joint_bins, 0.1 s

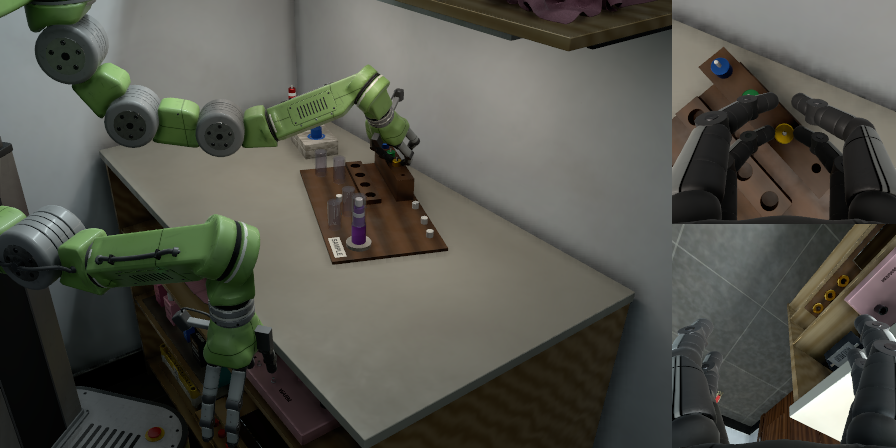R joints 4 9 71 28 127 138 33, 580 -235 840, 0 0 -100, 0 100 0, 126, tips 18 -74 147, 18 74 147, -18 74 147, -18 -74 147. L joints 21 33 34 43 119 103 -75, 650 544 889, 18 58 -80, 95 -30 0, 11, tips 18 14 146, 18 -13 146, -18 -16 146, -18 18 147. Torso joints 606. Base. Camera 920 -890 1556, -25 83 -51, 96 28 -1

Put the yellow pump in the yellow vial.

128 128 128 128 128 128 128 255 128 128 128 128 128 128 128 128 128 128 128 128 128 128 131 128 126 132 124 0 128 126 128 128 131 127 128 131 127 128 125 127 128 128 128 128
